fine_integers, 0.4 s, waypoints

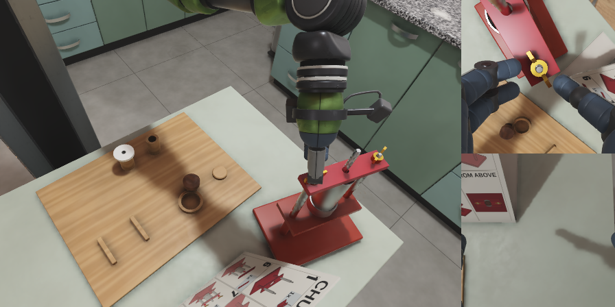R 526 -386 228, 57 -5 -82, -9 -100 1, 126, tips 0 -75 146, 12 74 147, -12 74 147. L 691 171 295, 23 12 -97, 48 -88 1, 28, tips 0 22 144, 12 -23 146, -12 -23 146. Base. Camera 738 -138 677, -34 49 -80, 76 65 8
52566,-38604,22842,29647,-1262,9310,12610,0,-7486,14559,1152,7365,14673,-1151,7365,14673,69053,17092,29467,-29629,-7549,-3919,2807,0,2201,14408,1152,-2285,14598,-1151,-2347,14593,0,0,0

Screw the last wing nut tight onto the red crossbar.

52514,-38619,22860,29648,-1262,9314,12610,0,-7483,14560,1151,7360,14675,-1152,7360,14675,69158,17000,29375,-29630,-7552,-3938,3286,0,2519,14560,1152,-2485,14698,-1152,-2408,14640,-6,4,0
